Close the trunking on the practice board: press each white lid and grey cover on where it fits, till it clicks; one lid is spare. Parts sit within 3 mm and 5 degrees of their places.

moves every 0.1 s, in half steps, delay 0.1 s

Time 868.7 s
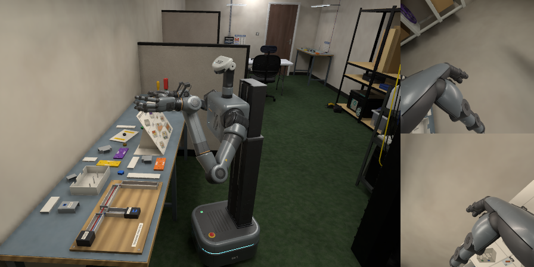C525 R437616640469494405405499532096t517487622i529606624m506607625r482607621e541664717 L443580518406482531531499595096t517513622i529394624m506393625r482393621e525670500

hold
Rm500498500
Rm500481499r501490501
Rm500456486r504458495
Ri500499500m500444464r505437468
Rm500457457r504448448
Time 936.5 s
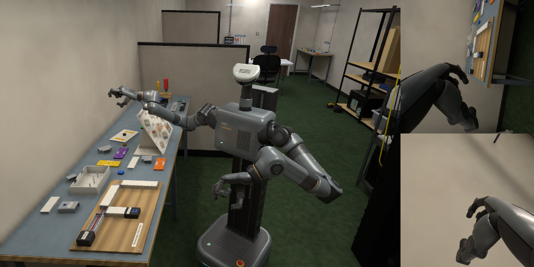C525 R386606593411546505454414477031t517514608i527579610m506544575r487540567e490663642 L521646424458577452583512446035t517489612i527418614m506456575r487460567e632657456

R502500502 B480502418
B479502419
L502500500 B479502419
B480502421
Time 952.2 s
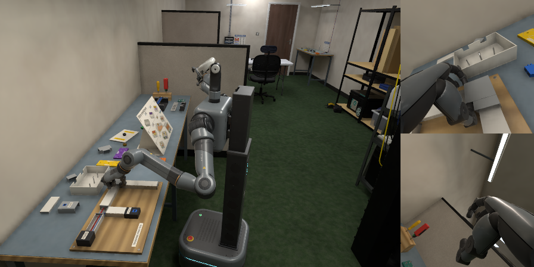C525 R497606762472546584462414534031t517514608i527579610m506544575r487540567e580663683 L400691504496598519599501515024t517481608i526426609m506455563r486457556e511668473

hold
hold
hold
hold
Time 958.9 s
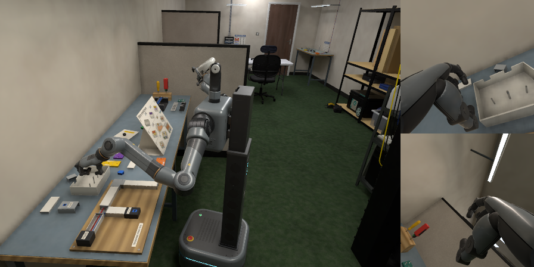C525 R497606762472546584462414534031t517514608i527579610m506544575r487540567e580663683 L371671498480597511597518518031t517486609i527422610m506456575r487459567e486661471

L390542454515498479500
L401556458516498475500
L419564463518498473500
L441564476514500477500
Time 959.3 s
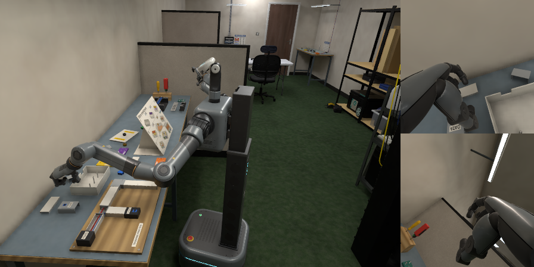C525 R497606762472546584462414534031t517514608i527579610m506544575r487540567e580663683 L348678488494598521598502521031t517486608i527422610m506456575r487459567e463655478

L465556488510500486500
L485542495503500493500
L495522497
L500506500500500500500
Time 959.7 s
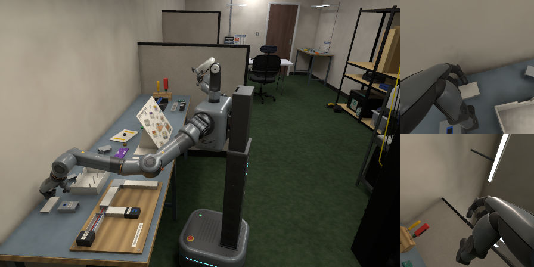C525 R497606762472546584462414534031t517514608i527579610m506544575r487540567e580663683 L340690485506596528597488520031t517486608i527422610m506456575r487459567e450651488

hold
hold
L494514503
L490528504498502500500
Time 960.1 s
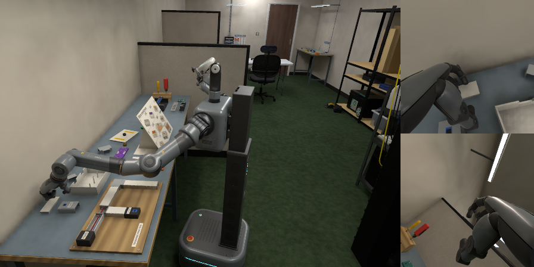C525 R497606762472546584462414534031t517514608i527579610m506544575r487540567e580663683 L340691485506596528597488520031t517486608i527422610m506456575r487459567e450651488

L490534504498504500500
L494532503
L496524501
L500516500
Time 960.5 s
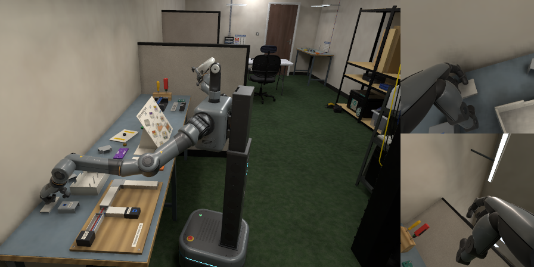C525 R497606762472546584462414534031t517514608i527579610m506544575r487540567e580663683 L338697485506596528598488519031t517486608i527422610m506456575r487459567e448652491

L502512500i500499500
L502512500
L505512503
R498500498 L509510507i500498501
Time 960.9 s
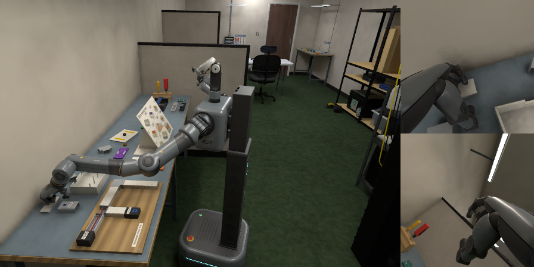C525 R497606762472546584462414534031t517514608i527579610m506544575r487540567e580663683 L338698486505596527598489519030t517486608i527423609m506456575r487459567e447653491

L515510514
L517510517
L515510516i500499502
L512510512
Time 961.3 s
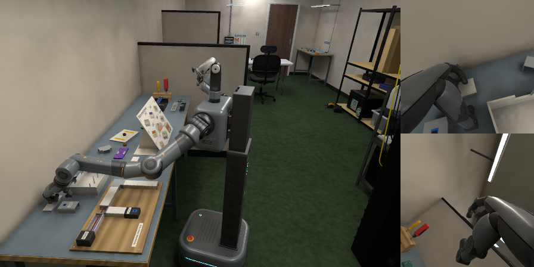C525 R497606762472546584462414534031t517514608i527579610m506544575r487540567e580663683 L340698488505596527598490519031t517486608i527421608m506456575r487459567e451655489

hold
L505508503i500500502
L502502502
L500496500i500500502
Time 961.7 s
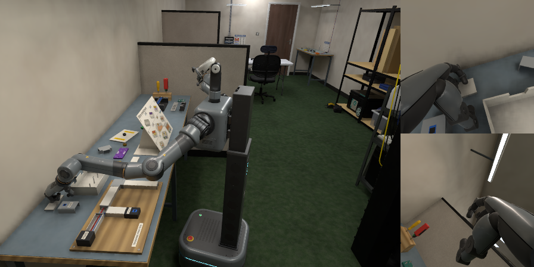C525 R497606762472546584462414534031t517514608i527579610m506544575r487540567e580663683 L341698489505596527598489519031t517486608i527421609m506456575r487459567e452656488

L495490493500500500500
L487486482499500504500
L479486473500500510500i500500499
L477492472500500510500i500501499
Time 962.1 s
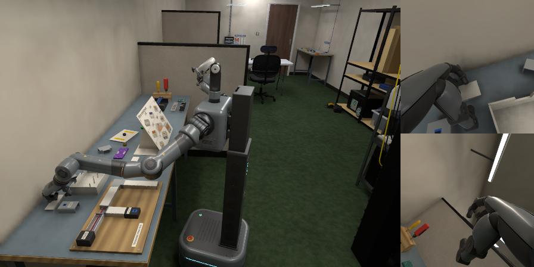C525 R497606762472546584462414534031t517514608i527579610m506544575r487540567e580663683 L339695487503596527598491519031t517486608i527421611m506456575r487459567e451655488

L482496479499500508500
L488500488
L495500495500500502500
L500500498500500502500
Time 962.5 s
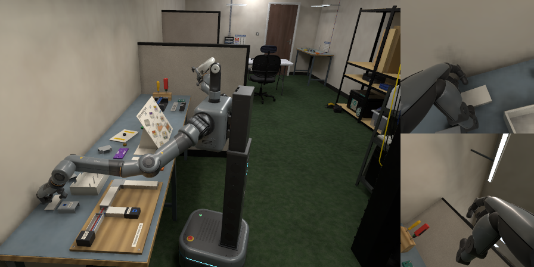C525 R497606762472546584462414534031t517514608i527579610m506544575r487540567e580663683 L335695483499596527598496519031t517486608i527422610m506456575r487459567e448653490

hold
hold
L500506500
L498512500
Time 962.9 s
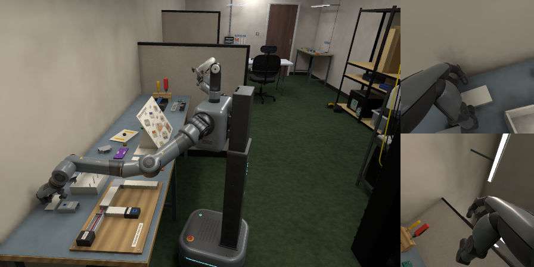C525 R497606762472546584462414534031t517514608i527579610m506544575r487540567e580663683 L335695482498596527598497519031t517486608i527422610m506456575r487459567e449653490

L500520500
L500522500
L500522500498498500500
L500516500
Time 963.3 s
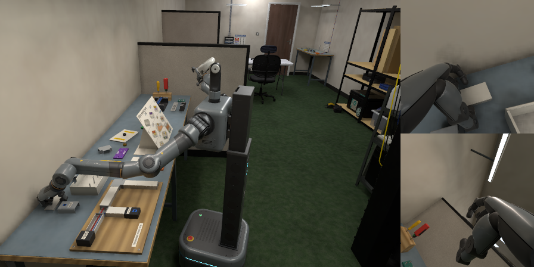C525 R497606762472546584462414534031t517514608i527579610m506544575r487540567e580663683 L335699482498596527598497519031t517486608i527422610m506456575r487459567e448654491

L500512500500500500500
L500508500
hold
hold
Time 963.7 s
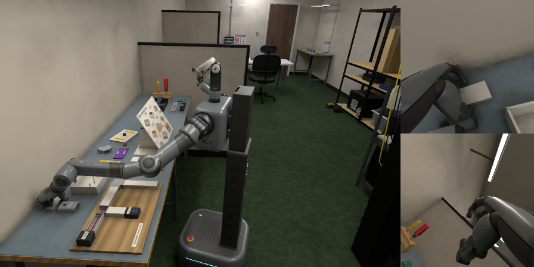C525 R497606762472546584462414534031t517514608i527579610m506544575r487540567e580663683 L335701482497596527598497519031t517486608i527422610m506456575r487459567e448655492

Lt500497499i500502499
Lt500491499i499508499
Lt500488499i499511499
Lt500493500i500503500
Lt501494499i500506498m500500498r500500498
Lt502486496i499514494m500500497r500500497
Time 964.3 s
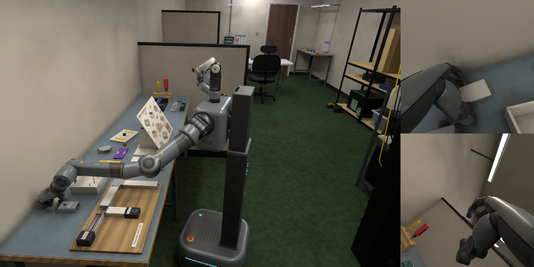C525 R497606762472546584462414534031t517514608i527579610m506544575r487540567e580663683 L335701482498596527598497519021t517479608i526427609m506456575r487459567e448655492

Lt502480493i498520490
Lm500500497r500500497
Lt502477492i498521490m500500497r500500497
Lt503478492m500500497r500500497
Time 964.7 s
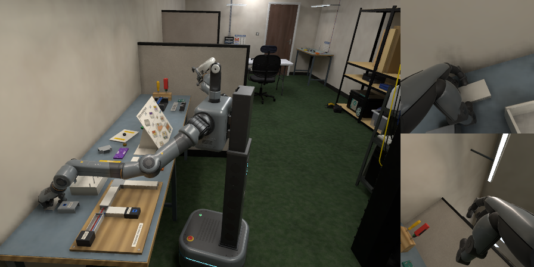C525 R497606762472546584462414534031t517514608i527579610m506544575r487540567e580663683 L335701483498596527598497519020t516478607i526429608m506456571r487459564e448655492

Lm500500497r500500497
L500502498m500500497r500500497
L500482498
L504458497m500500497r500499497
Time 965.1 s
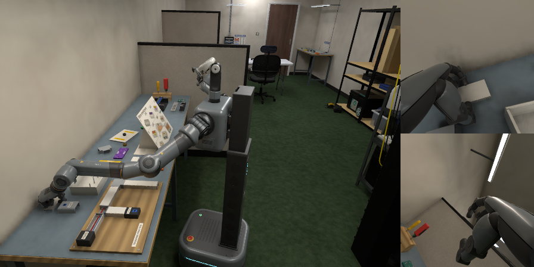C525 R497606762472546584462414534031t517514608i527579610m506544575r487540567e580663683 L335701483498596527598497519019t516478607i526428609m506456567r487459560e448655492

L517432491497500505500t504482494i498518492m500500497
L533422482492500512500t504487496i499514494r500499497
L555420468485498521500t504490497i499512496m500500497r500499498
L576428458478498526500t504487496i499514494m500499498
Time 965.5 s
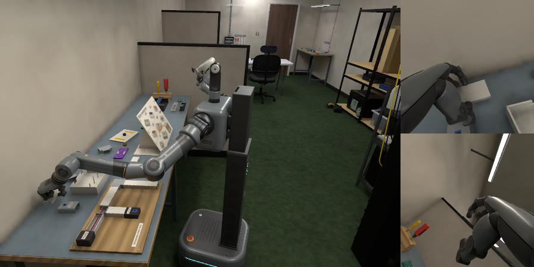C525 R497606762472546584462414534031t517514608i527579610m506544575r487540567e580663683 L340686479492597522598504520019t516478607i526428609m506456564r487458557e454654485

L587440452480500526500t503485495i499516493m500499499
L592454447483500519500t503482494i499518492
L596468443488500510500t503480493i498519491
L597480440492502503500t504478492i498521489
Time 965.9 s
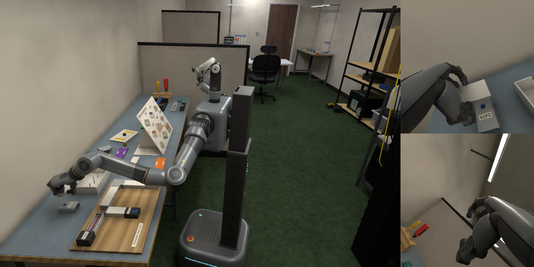C525 R497606762472546584462414534031t517514608i527579610m506544575r487540567e580663683 L358674468475597508595523519020t516478607i526428609m506455563r486457556e478656470

L599494438497504496500
L598504436502504489500
L594518435511504482500
L589532438520506476500
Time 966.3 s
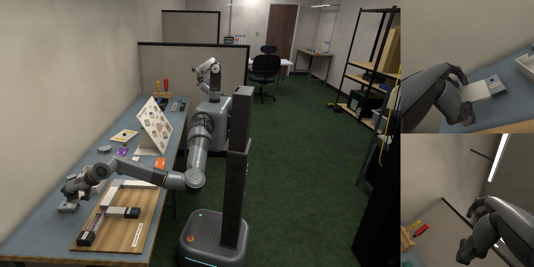C525 R497606762472546584462414534031t517514608i527579610m506544575r487540567e580663683 L379673455479597508597520516020t516478607i526428609m506455563r486457556e498656466

L577546444524506475500
L563554452524506475500
L541552468519504480500
L522544484510502490500
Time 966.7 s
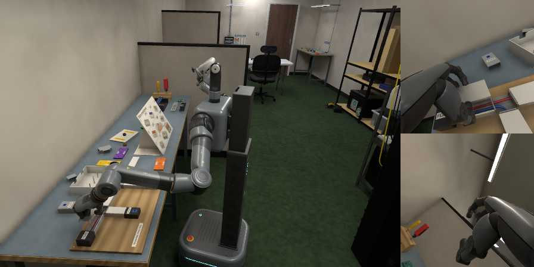C525 R497606762472546584462414534031t517514608i527579610m506544575r487540567e580663683 L395683445496597524599500514020t516478607i526428609m506455563r486457556e504655465

L509526494503500495500t505480493i499520491
Lt504484495i498516493r500499500
Lt504489497i499512496m500499499r500499499
Lt503490497i499510496
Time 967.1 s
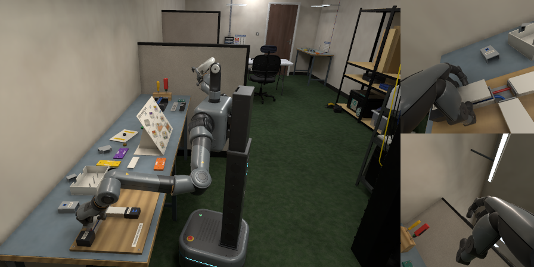C525 R497606762472546584462414534031t517514608i527579610m506544575r487540567e580663683 L397688444500596527599497513020t516478607i526428609m506455563r486457556e504656465

L500502500r500501500
L501510506500502500500m500501501
L500518510500504500500
L499520508500504500500
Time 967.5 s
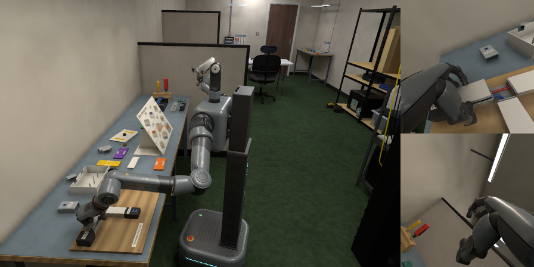C525 R497606762472546584462414534031t517514608i527579610m506544575r487540567e580663683 L397689444500596527599497512020t517479607i526428609m506455562r486457555e504656466

L501516504
L500508502
L500502500
hold
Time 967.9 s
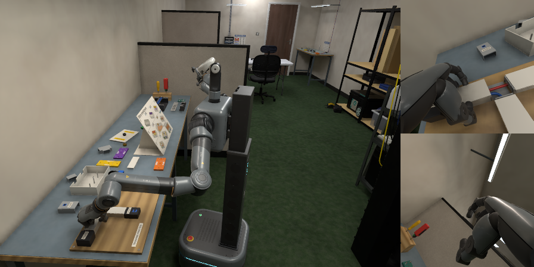C525 R497606762472546584462414534031t517514608i527579610m506544575r487540567e580663683 L397692445500596527599497511020t517479607i526428609m506455563r486457556e504658466

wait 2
L500500500498502502500
L500502498496504503500
L499504496
L499506496
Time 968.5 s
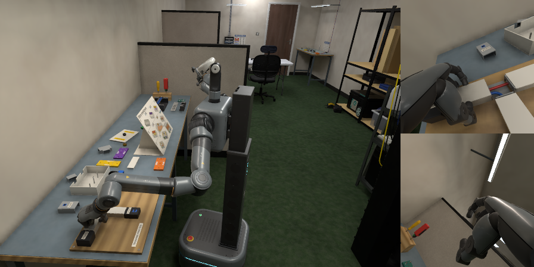C525 R497606762472546584462414534031t517514608i527579610m506544575r487540567e580663683 L397693445500597526600498509020t517479607i526428609m506455563r486457556e504658466

L500508498
L500510500
L500512500
L500512500r500500501e502498500
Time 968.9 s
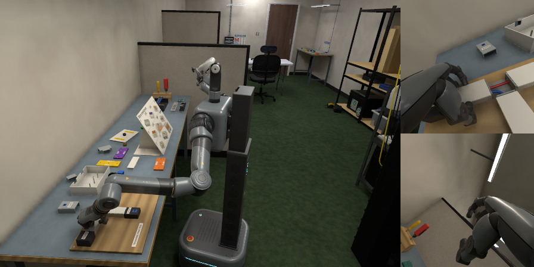C525 R497606762472546584462414534031t517514608i527579610m506544575r487540567e580663683 L397694444500597526600498509020t517479607i526429608m506455563r486457556e504658467

L500512500t502490498e502498498
L500516500t502487497i499512496
L500520498t503485497i499514495
L500524498t503483496i499516494
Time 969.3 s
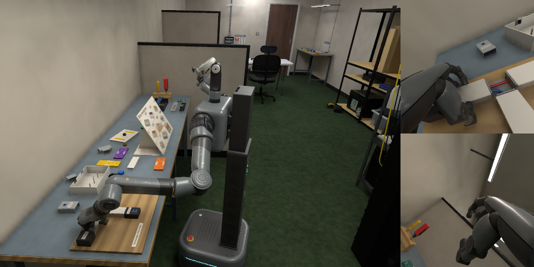C525 R497606762472546584462414534031t517514608i527579610m506544575r487540567e580664683 L397695444499597525600499509020t517479607i526429608m506455563r486457556e504658466

L500528498t503481494i499518492
L500532498t503478493i498520491
L500534498t502477493i498521491
L500538498
